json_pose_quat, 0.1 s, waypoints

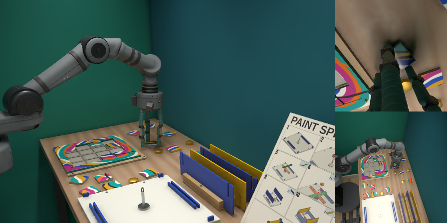R 660 52 24, -8 -3 -100, 95 31 -9, 57. Base. Camera 138 -1195 522, 42 87 -27, 89 -45 -5
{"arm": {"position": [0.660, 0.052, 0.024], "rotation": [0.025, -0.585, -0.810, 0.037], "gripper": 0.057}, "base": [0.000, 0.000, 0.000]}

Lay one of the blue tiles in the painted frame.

{"arm": {"position": [0.660, 0.052, 0.030], "rotation": [0.027, -0.586, -0.809, 0.033], "gripper": 0.055}}
